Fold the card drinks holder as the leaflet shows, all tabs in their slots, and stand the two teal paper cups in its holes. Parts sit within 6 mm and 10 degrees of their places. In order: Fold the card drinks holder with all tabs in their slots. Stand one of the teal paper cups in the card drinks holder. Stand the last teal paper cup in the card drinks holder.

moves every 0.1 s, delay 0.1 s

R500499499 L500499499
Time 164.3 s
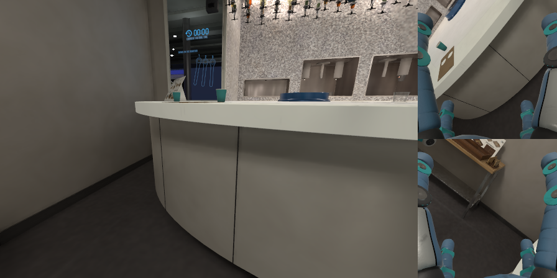C514 R561440332400506492494526596126t500427623i572500623m500572623r428500623e623500301 L426442275577521560562497421126t500573623i573500623m500427623r427500623e369498224 E479513

R500497499 L500497499
R501492499e499495500 L501492499e499493497
R501486498e498489500 L501486498e499486495
R501481498e498484500 L501481498e500482494
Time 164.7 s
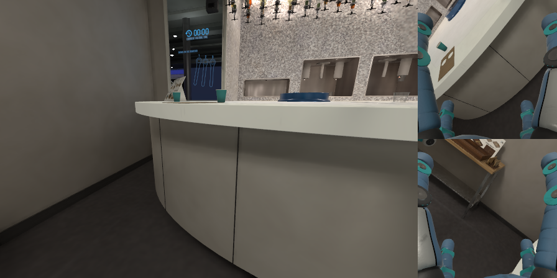C514 R561439332400506492494527596126t500427623i572500623m500572623r428500623e623500302 L426442275577521560562497421126t500573623i573500623m500427623r427500623e369499224 E479513

R500477498e498479500 L500477499e500478495
R500473499e498475501 L500473499e499473496
R500474500e498476501 L500474499e499475497
R500477500e499479500 L500477499e500478497
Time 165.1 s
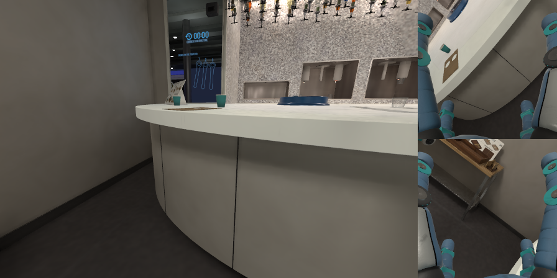C514 R561438331400506492494526596126t500427623i572500623m500572623r428500623e622500302 L426440275577521560562497421126t500573623i573500623m500427623r427500623e369498222 E479513

R500478499e499480499 L501478499e500480497
R500478499e499480499 L501478499e501480497
R501478499e499479499 L500478499e501479497
R501478499e500479499 L500478500e500479497
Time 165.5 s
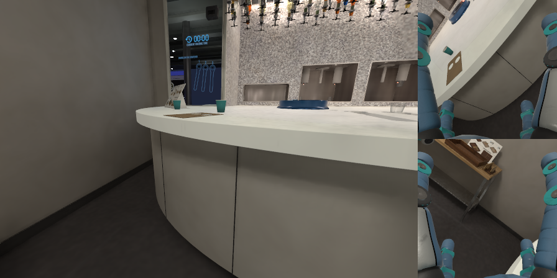C514 R561438332400506492494526596126t500427623i572500623m500572623r428500623e621500302 L426441275577521560562497421126t500573623i573500623m500427623r427500623e369497221 E479513

R500480499e500481499 L500480500e500481497
R500479500e499481499 L500480499e500481498
R500479500e499480499 L500479499e500480498
R500479499e499481499 L500479500e500480497
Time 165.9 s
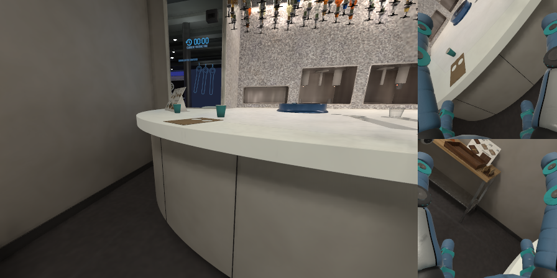C514 R561439332400506492494526596126t500427623i572500623m500572623r428500623e621500302 L426441275577521560562497421126t500573623i573500623m500427623r427500623e369497220 E479513

R500479499e499481499 L500479500e500479497
R500478499e500479499 L500478499e500479498
R501478500e500480499 L500478499e500479498
R501479500e499480500 L501479499e500480497
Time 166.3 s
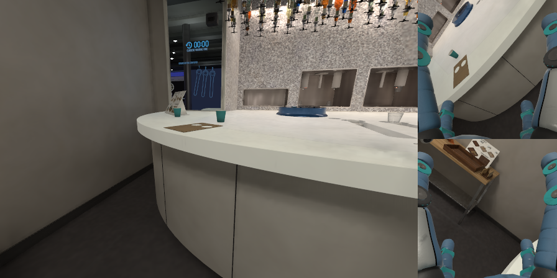C514 R561439332400506492494526596126t500427623i572500623m500572623r428500623e621500302 L426441276577521560562497421126t500573623i573500623m500427623r427500623e369497219 E479513

R500482499e499483499 L501482499e500482496
R500486499e500487497 L500486499e500486495
R500492499 L500492500e500492496
hold
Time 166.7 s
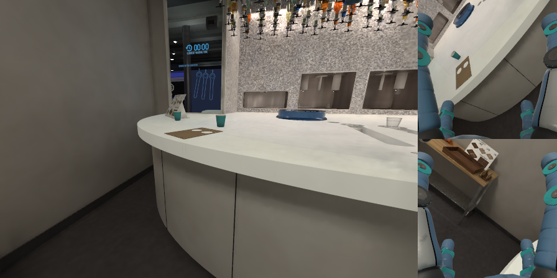C514 R561441332400506492494526596126t500427623i572500623m500572623r428500623e620501301 L426443276577521560562497421126t500573623i573500623m500427623r427500623e369498218 E479513

hold
L500498499
hold
hold
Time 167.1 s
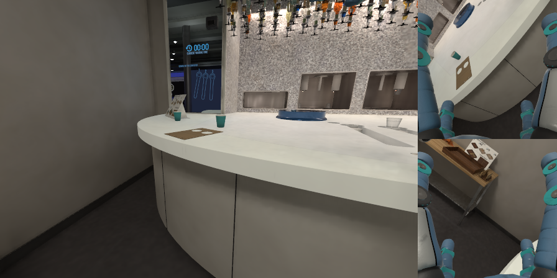C514 R561441332400506492494527596126t500427623i572500623m500572623r428500623e620501301 L426444276577521560562497421126t500573623i573500623m500427623r427500623e369497217 E479513

E509507
E532527
E559551
E577567
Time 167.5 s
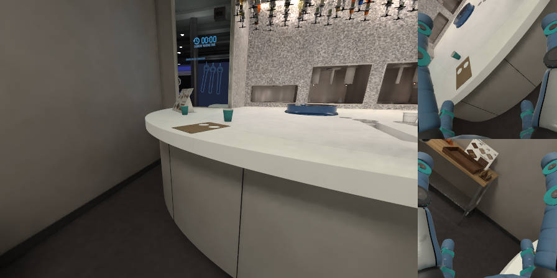C517 R568440328400506500501527596126t500427623i572500623m500572623r428500623e625500293 L429442281581521554556497417126t500573623i573500623m500427623r427500623e368496227 E483517

E572562
E548541
hold
hold
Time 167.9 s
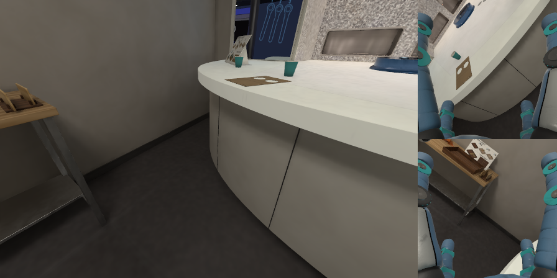C531 R593435307404506527528527592126t500427623i572500623m500572623r428500623e639495258 L447437300593521530531497405126t500573623i573500623m500427623r427500623e373491265 E499531

hold
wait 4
Li504500498r496500498
Li512500494r488500494
Li515500492r485500492
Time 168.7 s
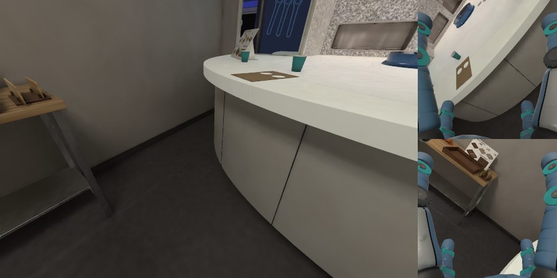C532 R595435306404506529529527592126t500427623i572500623m500572623r428500623e639494256 L448437301594521528529497404126t500573623i577500621m500427623r423500621e374490267 E500531

Li513500492r487500492
Li511500492r489500492
Li510500492r490500492
Li507500495r493500495
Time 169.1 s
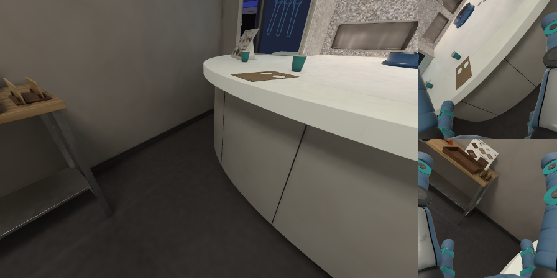C532 R595435306404506529529527592126t500427623i572500623m500572623r428500623e639494256 L448437301594521528529497404126t500573623i590500613m500427623r410500613e374490267 E500531

Li504500497r496500497
hold
Ri505500498r495500498
Ri512500494r488500494 Li501500499r499500499
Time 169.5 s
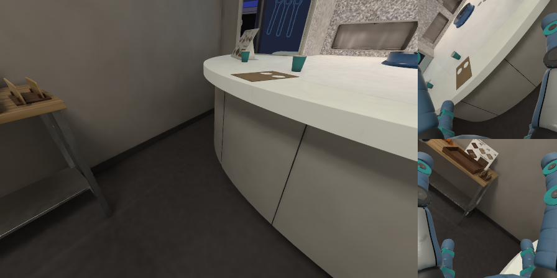C532 R595435306404506529529527592126t500427623i573500623m500572623r427500623e639494256 L448437301594521528529497404126t500573623i595500609m500427623r405500609e374490267 E500531

Ri517500491r483500491
Ri512500493r488500493
Ri510500493r490500493
Ri505500496r495500496
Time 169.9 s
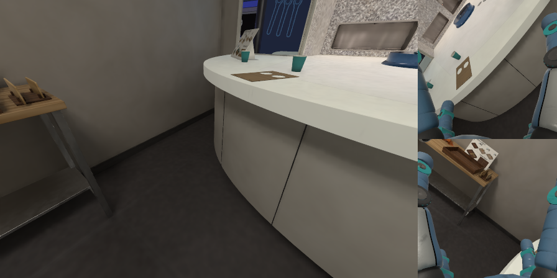C532 R595435306404506529529527592126t500427623i589500615m500572623r411500615e639494256 L448437301594521528529497404126t500573623i595500610m500427623r405500610e374490267 E500531

Ri506500495r494500495
hold
R497501501498500499500t500505500i505500495m500495500r495500495 L504498503498499501500t500495500i501500499m500505500r499500499
R483512508488498496500t500512500m500488500 L518498518490494502500t500488500m500512500
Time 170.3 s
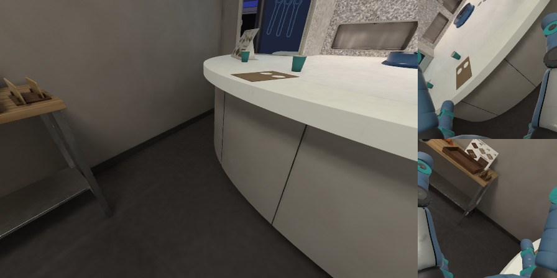C532 R594435306404507528529527592126t500428623i592500612m500572623r408500612e639494256 L448437302594521528530497405126t500572623i595500610m500427623r405500610e374490267 E500531

R470523514478497492500t500512500m500489500 L532498532482489503500t500488500m500512500
R464525517473497490500t500510499m500490499 L539498539479486505500t500490500m500511500
R463520516473498489500t500507500m500490500 L541498539480485506500t500493500m500511500
R462512514475499487500t500505500m500489500 L541501536483485507500t500495500m500511500
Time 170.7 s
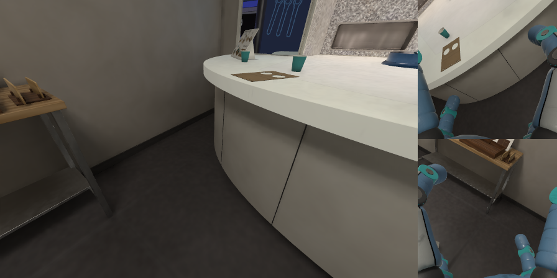C532 R581444312405526519530552580103t500442623i592500612m500558623r408500612e639490258 L462437316586536536545475414103t500558624i594500610m500442623r406500610e377478274 E500531

R462505512476500485500t500505500m500488500 L540508532485485507500t500495500m500511500
R462501510477502483500t500506500m500489499 L535519528489485507500t500494500m500511500
R462499509479503482500t500507500m500489496 L530531523492487507500t500493500m500511500
R462500507481504480500t500508500m500488492 L524541518494489506500t500492500m500512500
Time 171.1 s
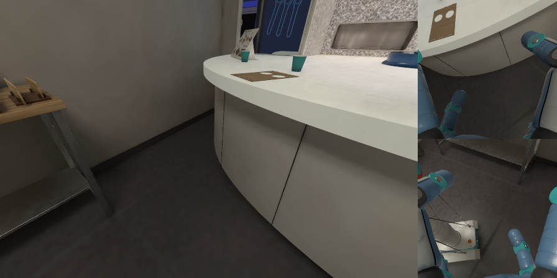C532 R565448317414551506545569557082t500449623i592500612m500545623r408500612e633476269 L478444330573552544565466433083t500551624i594500610m500455624r406500610e389464284 E500531

R463504506482505479500t500508499m500487489 L520547515497491505500t500492500m500512500
R465514504484506478500t500508497m500490491 L519550513498492505500t500493500m500512500e512521508
R467525503487507477500t500509494m500496495 L518551512499492504500t500490500m500513500
R470538503490509476500t500510491m500498498 L517549511500493504500t500488500m500513500
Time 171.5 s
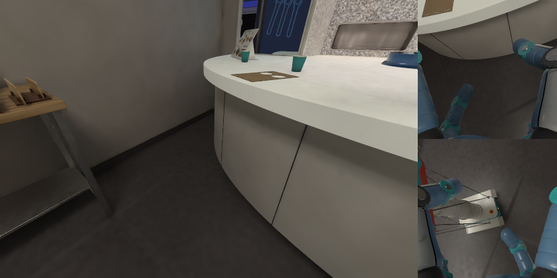C532 R550454320435576494570563534057t500459621i592500612m500530612r408500612e621462281 L487465337562560550576468444060t500542624i594500610m500469624r406500610e395470289 E500531

R472548502493509476500t500511492e478495513 L515547510500494504500t500487499m500513499
R474553501495509477500t500509498i503500498m500491497r497500498e480496511 L514543509500494504500t500487499m500514499
R477555501497510477500t500497502i504500497m500499500r496500497 L512536508501495504500t500487500m500506500
R480554502500511478500t500498499m500501501 L507520504t500488500m500505500
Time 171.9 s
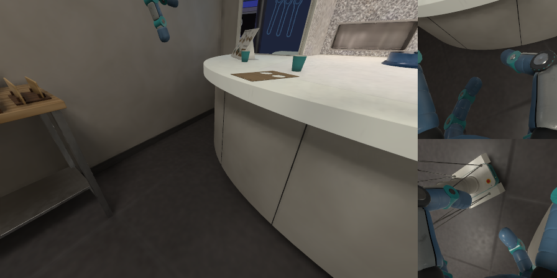C532 R538476322465593492592536517041t500471614i594500611m500526610r407500611e610459288 L493485342553564555583473452029t500526623i594500610m500484623r406500610e401478291 E500531

R481553502502510479500t500501496 Lt500488500m500504500
R483549501503510480500t500505497i500500499m500494498r500500499 Lt500497498m500509497
R487541500504509483500t500509496i498500502m500486493r502500502 Lt500490494i499500501m500520489r501500501
R493522500503505490500t500499500i502500498m500499500r498500498 Lt500497499i502500498m500504498r498500498
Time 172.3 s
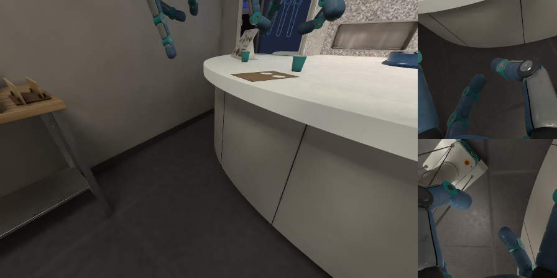C532 R531499323495600497600505502039t500472612i594500611m500525610r406500611e599461293 L494489343552564556584474453011t500515622i594500610m500491622r406500610e403481292 E500531

R498506500t500498500m500507503 L500498499t500491497i499500500m500508495r501500500
R500499499i503500497r497500497 Lt500488494i497500502m500512491r503500502
Ri503500497r497500497 Lt500504502i503500498m500494503r497500498
Lt500504502i503500497m500495503r497500497
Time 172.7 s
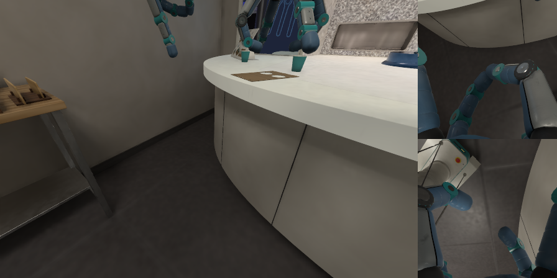C532 R530503324500600498600500499042t500471611i594500611m500527611r406500611e594463295 L494489343552564556584474452000t500507620i590500614m500499617r410500614e402481292 E500531

Ri502500498m500501500r498500498 Lt500504503i506500495m500490505r494500495
R500497498 L500498498i506500495r494500495
L500497498
Ri502500498r498500498 Li502500498r498500498
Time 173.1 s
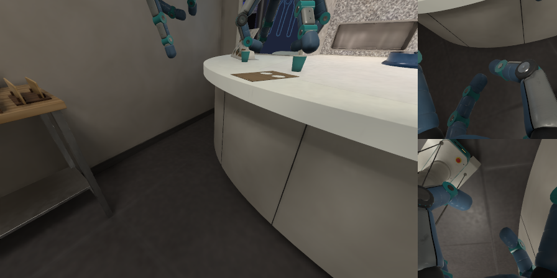C532 R530503323500600498600500499044t500471611i593500612m500529611r407500612e595462295 L494489343552564556584474452009t500512623i595500610m500490622r405500610e402481291 E500531

Lm500499501
Ri502500498r498500498
Ri504500496r498500498 Li502500498r498500498
Rr498500498 B501500506
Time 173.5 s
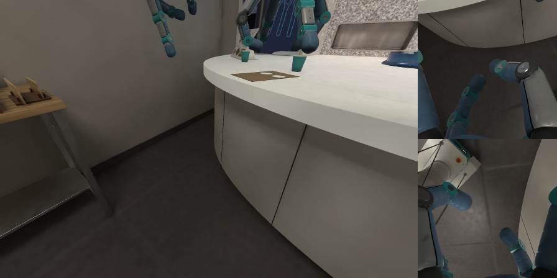C532 R530503323500600498600500499044t500471611i591500613m500529611r409500613e595462295 L494489343552564556584474452011t500512623i594500610m500488623r406500610e402481292 E500531

B504500519
L499499499500499500500 B508500538
R498499500 B510502552
L498499501 B511503558
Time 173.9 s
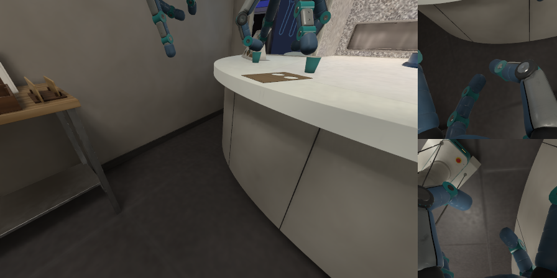C532 R530502323500600498600500499044t500471611i592500612m500529611r410500614e595462295 L493489343551564557584474453011t500512623i595500610m500488623r405500610e402481292 E500531

B512505554
B510508541
B507510522
B504511506
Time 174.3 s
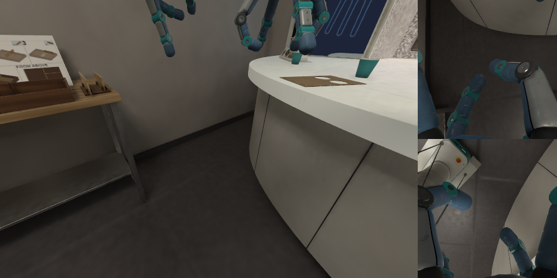C532 R530503323500600498600500499044t500471611i592500612m500529611r410500614e595462293 L493489343552564557584474453011t500512623i595500610m500488623r405500610e403480292 E500531

R502497496 L502498497 B503512498
B507512497
R500499500 B513512497
B518512490
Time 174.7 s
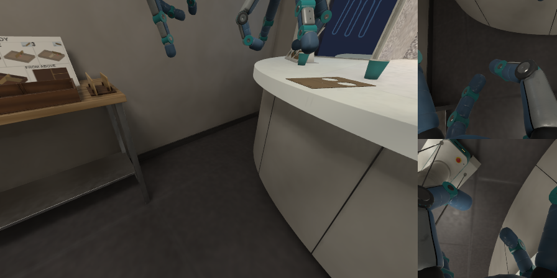C532 R530502323500600499600500499044t500471611i592500612m500529611r410500614e595462295 L494489343551564557584474453011t500512623i595500610m500488623r405500610e402481292 E500531

B523512483
B528511480
B533511478
B538510477
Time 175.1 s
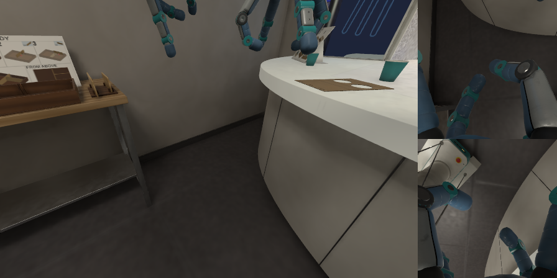C532 R530502323500600498600500499044t500471611i592500612m500529611r410500614e595462293 L494489343551564557584474453011t500512623i595500610m500488623r405500610e402481290 E500531

B543509477
B548508477
B552508477
R500499499 B556507477
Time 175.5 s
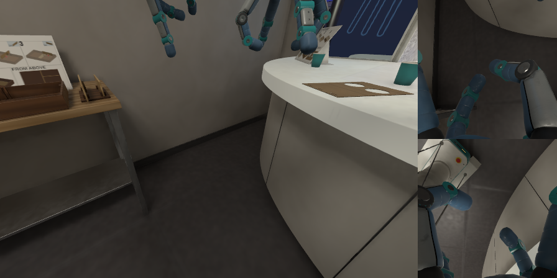C532 R530502323500600498600500499044t500471611i592500612m500529611r410500614e595462295 L494489343551564557584474453011t500512623i595500610m500488623r405500610e402481292 E500531

B560505477
L501499500 B563504477
B565503477
B568502477
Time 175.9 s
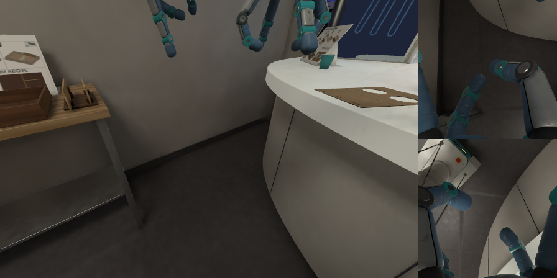C532 R530503323500600498600500499044t500471611i592500612m500529611r410500614e595462291 L494489343551564557584474453011t500512623i595500610m500488623r405500610e403481288 E500531

B571501477
B572499478
B573498479
B574497484
